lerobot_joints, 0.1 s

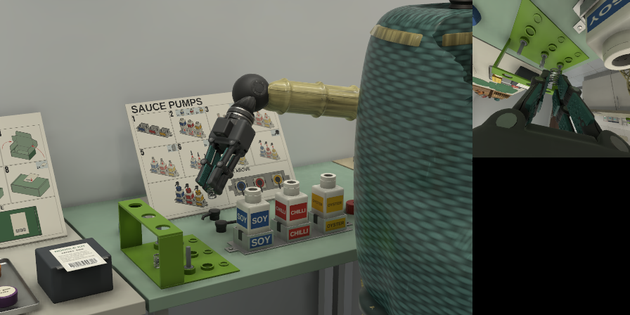R joints 73 27 103 111 104 64 -36, 561 186 157, -32 62 -71, -91 -42 3, 17. Torso joints 657. Camera -858 918 660, 84 -47 -27, -49 -87 -1
{"j1.pos": 72.6, "j2.pos": 26.6, "j3.pos": 102.7, "j4.pos": 111.3, "j5.pos": 103.8, "j6.pos": 63.8, "j7.pos": -36.4, "grip.pos": 15, "t1.pos": 656.7}

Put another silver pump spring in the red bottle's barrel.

{"j1.pos": 75.4, "j2.pos": 31.0, "j3.pos": 103.3, "j4.pos": 116.0, "j5.pos": 103.8, "j6.pos": 66.9, "j7.pos": -33.6, "grip.pos": 0, "t1.pos": 657.6}
